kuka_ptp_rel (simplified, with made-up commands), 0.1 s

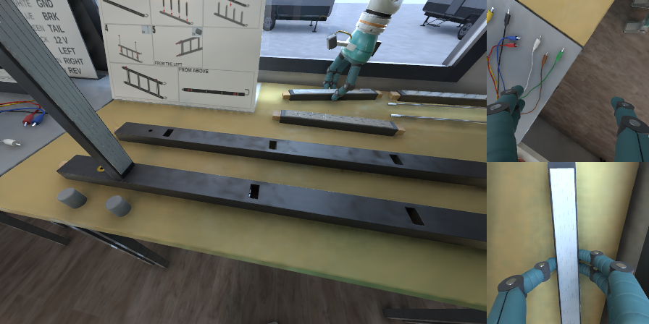R joints 64 56 -51 55 82 -75 21, 583 -405 20, 9 11 -99, 97 -24 6, 27, tips 0 -23 145, 12 21 146, -12 21 146. L joints 46 101 -42 108 89 -69 31, 428 478 162, 21 6 -98, -97 -9 -21, 126, tips 0 75 145, 12 -74 147, -12 -74 147. Torso joints 471. Base. Head -15 48. Camera 184 -20 241, 65 -17 -74, -26 -97 0

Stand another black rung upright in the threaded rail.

R: PTP_REL {A1 0.46, A2 1.02, A3 0.35, A4 1.47, A5 0.19, A6 -1.16, A7 0.78}
R: GRIP(12.2)
L: PTP_REL {A1 -0.04, A2 0.06, A3 0.00, A4 0.03, A5 0.03, A6 0.06, A7 -0.01}
